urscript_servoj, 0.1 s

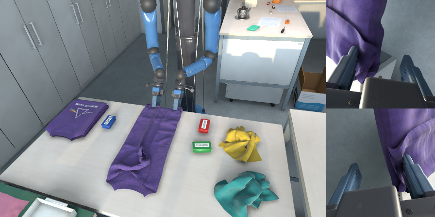R joints -28 -10 103 -19 -61 -57, 468 -77 795, 59 0 -80, 80 0 59, 68. L joints -29 -10 103 -19 -62 -56, 467 74 795, 59 1 -81, -81 -1 -59, 68. Torso joints 697. Base. Camera 1544 420 1713, -72 -30 -63, -32 94 -8
servoj([-0.4943, -0.1783, 1.7954, -0.3275, -1.0645, -0.9964]) # right
rq_move(70) # right
servoj([-0.5093, -0.1714, 1.7911, -0.3385, -1.0826, -0.9753]) # left
rq_move(71) # left
set_torso([0.697])
set_base([0.000, 0.000, 0.0000])

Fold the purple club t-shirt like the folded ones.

servoj([-0.5374, -0.2332, 1.7498, -0.4991, -0.8637, -0.8324]) # right
rq_move(71) # right
servoj([-0.5523, -0.2241, 1.7465, -0.5079, -0.8877, -0.8144]) # left
rq_move(72) # left
